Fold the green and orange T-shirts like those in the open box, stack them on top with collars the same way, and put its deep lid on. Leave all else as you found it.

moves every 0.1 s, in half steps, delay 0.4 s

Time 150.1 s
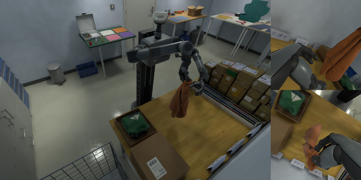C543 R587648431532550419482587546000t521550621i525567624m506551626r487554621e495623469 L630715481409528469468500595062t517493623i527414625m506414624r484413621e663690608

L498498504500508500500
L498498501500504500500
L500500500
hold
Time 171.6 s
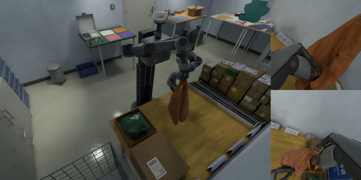C543 R578644436500600505512505401000t521551620i525568624m506551626r487554621e486615475 L579703436453514413412500548000t514459624i523454623m506452624r487453621e646680544

hold
hold
hold
hold
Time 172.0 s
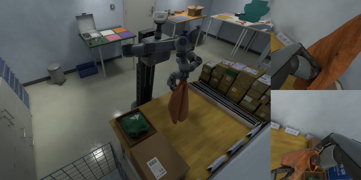C543 R578644436500600505512505401000t521551620i525568624m506551626r487554621e486615475 L579703436453514413412500548000t514459624i523454623m506452625r487453621e646680544

hold
hold
hold
hold
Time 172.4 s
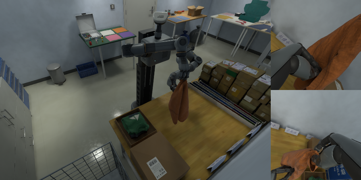C543 R578644436500600505512505401000t521551620i525568624m506551626r487554621e486615475 L579703436453514413412500548000t514459624i523454623m506452625r487453621e646680544

hold
hold
hold
L503498508e506494501
L508496516e513492506
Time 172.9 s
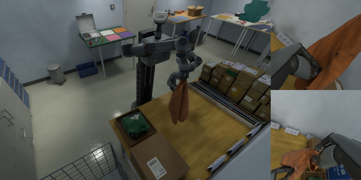C543 R578644436500600505512505401000t521551620i525568624m506551626r487554621e486615475 L579703436453514413412500548000t514459624i523454623m506452625r487453621e646680544

L516494525e521494515
L518492533e525496522
L520490535e527494524
L520490535e527494524
L518492533e525494525
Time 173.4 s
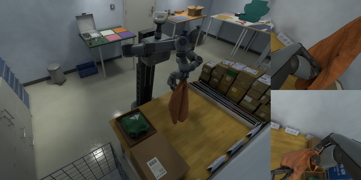C543 R577644436500600505512505401000t521551620i525568624m506551626r487554621e486615475 L580702439453514413412500548000t514459624i523454623m506452625r487453621e648680545

L518492533e525494525
L516492530e521494522
L514494526e517494520
L512494519e514494515
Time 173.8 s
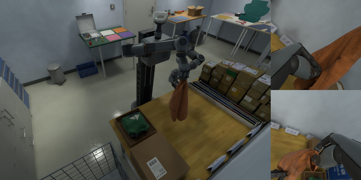C543 R578644436500600505512505401000t521551620i525568624m506551626r487554621e486615475 L584701447453514413412500548000t514459624i523454623m506452625r487453621e653678550

L508498514t503499500i500496501m500497500r500496500e509496511
L504498507i500495501
Lm500498500
Lt502495498i500501499m500501499
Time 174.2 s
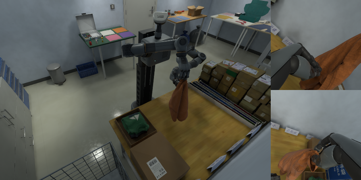C543 R578644436500600505512505401000t521551620i525568624m506551626r487554621e486615475 L587699453453514413412500548000t514459624i523454623m506452625r487453621e658677555

Lt502496499
Lt501497499i500501500m500501500
Lt501496499
Lt501497499
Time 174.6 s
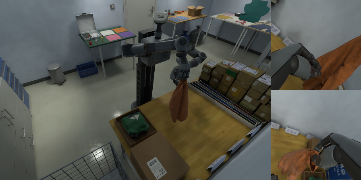C543 R578644436500600505512505401000t521551620i525568624m506551626r487554621e486615475 L588699454453514413412500548000t516459624i524449625m506449625r487449621e659676556

hold
Lt501498499
Lt501497499
hold
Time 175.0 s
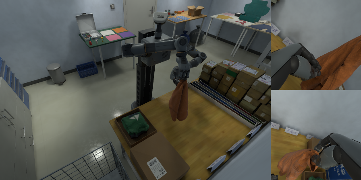C543 R578644436500600505512505401000t521551620i525568624m506551626r487554621e486615475 L588699454453514413412500548000t516459624i524448625m506449625r487449621e659676556

hold
hold
hold
hold
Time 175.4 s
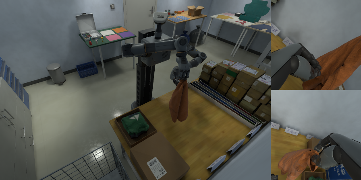C543 R578644436500600505512505401000t521551620i525568624m506551626r487554621e486615475 L588699454453514413412500548000t515459624i524449625m506449625r487449621e659676556

hold
hold
hold
hold
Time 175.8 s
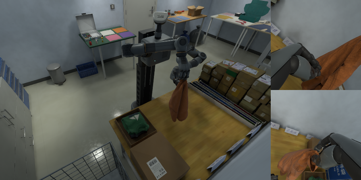C543 R578644436500600505512505401000t521551620i525568624m506551626r487554621e486615475 L588699454453514413412500548000t515459624i524449625m506449625r487449621e659676556

hold
hold
hold
hold
hold
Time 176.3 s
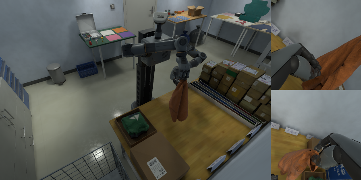C543 R578644436500600505512505401000t521551620i525568624m506551626r487554621e486615475 L588699454453514413412500548000t515459624i524449625m506449625r487449621e659676556

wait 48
L496506505t501498499i500500499m500500499r500499500
L492512510t501504500i501494501m500494500r499494501
L487518513t501513500i501487501m500490500r499490500
L483522515t500517500i502483500m500488500r499487500
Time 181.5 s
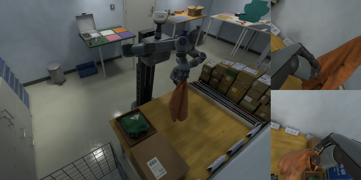C543 R578644436500600505512505401000t521551620i525568624m506551626r487554621e486615475 L588699454453514413412500548000t515459624i524449625m506449625r487449621e659676556

L481524512t500513500m500488500r499492499
L482524509m500491501r499492500
L484520505m500495500
L483516503t501500500i500501500m500498500
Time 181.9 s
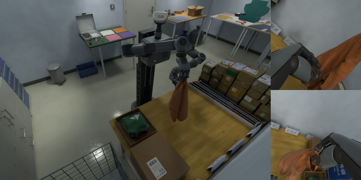C543 R578644436500600505512505401000t521551620i525568624m506551626r487554621e486615475 L586702456453514413412500548009t516467624i525440625m506442624r486441621e659678557

L484514501i500501500
L486512497r500499500
L489508493
L487506491e489502486
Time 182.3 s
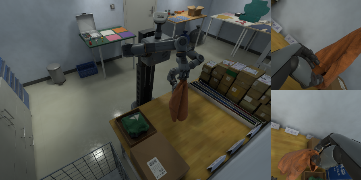C543 R578644436500600505512505401000t521551620i525568624m506551626r487554621e486615475 L582706457453514413412500548029t516476624i526430625m506431625r486432621e656682556

L487504487
L488504484
L486504481
L488502477
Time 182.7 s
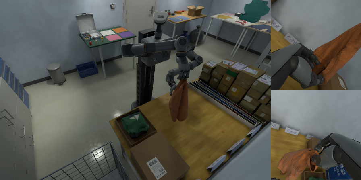C543 R578644436500600505512505401000t521551620i525568624m506551626r487554621e486615475 L579709457453514413412500548028t517476624i526431625m506431625r485431621e653685555

L490500476
L491500478
L494500483
L497500488
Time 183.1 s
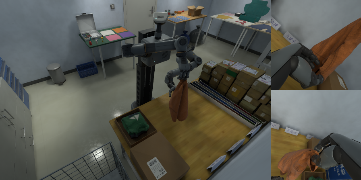C543 R578644436500600505512505401000t521551620i525568624m506551626r487554621e486615475 L576710452453514413412500548028t517476624i526431625m506431625r485431621e650685551

L497500495
hold
L500500500
hold
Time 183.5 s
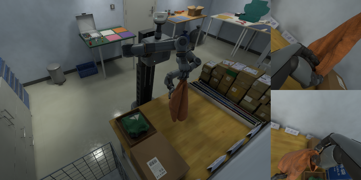C543 R577644436500600505512505401000t521551620i525568624m506551626r487554621e486615475 L575710448453514413412500548028t517476624i526431625m506431625r485431621e647686549

hold
hold
hold
hold
L499500498t500496500i500504500m500504500r500504500
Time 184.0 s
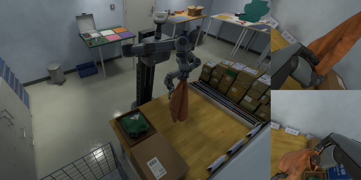C543 R578644436500600505512505401000t521551620i525568624m506551626r487554621e486615475 L575710447453514413412500548028t517476624i526431625m506431625r485431621e646686548

L496500498t500495500i500505500m500505500r500505500
L494500499t500495500i500505500m500505500r500505500
L494500499t500496500i500505500m500505500r500505500
Lt500496500i500505500m500505500r500505500
L497500499t500496500i500505500m500505500r500505500
Lt500496500i499505500m500505500r500505500
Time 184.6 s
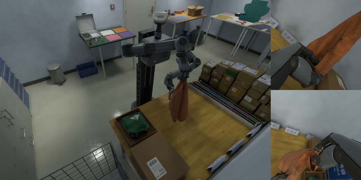C543 R578644436500600505512505401000t521551620i525568624m506551626r487554621e486615475 L574710447453514413412500548022t517473624i525434625m506434625r486434621e646686548

Lt500496500i499505500m500505500r500505500
Lt500496500i499506500m500505500r500505500
Lt500496500i499506500m500505500r500506500
Lt500495500i499506499m500505500r500506500
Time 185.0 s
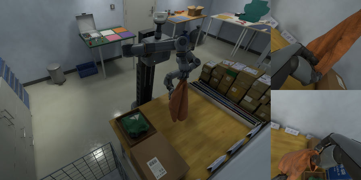C543 R577644436500600505512505401000t521551620i525568624m506551626r487554621e486615475 L573710447453514413412500548011t517468624i525440625m506440625r486440621e645686547

Lt500495500i499506499m500506500r501506500
hold
Lt501486495i499510496m500505497
Lt502474490i499516494m500508495
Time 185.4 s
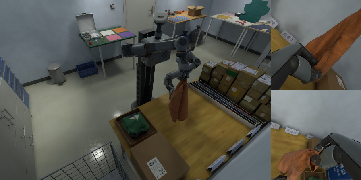C543 R578644436500600505512505401000t521551620i525568624m506551626r487554621e486615475 L573710447453514413412500548001t517464624i524446625m506447625r487446621e645687547

Lt504465485i498520491m500511494
hold
hold
hold
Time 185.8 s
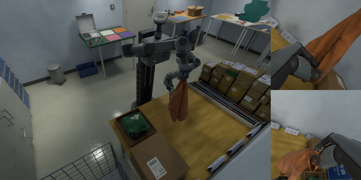C543 R578644436500600505512505401000t521551620i525568624m506551626r487554621e486615475 L573710447453514413412500548000t517465625i524449625m506449626r487452621e645687547

hold
hold
hold
hold
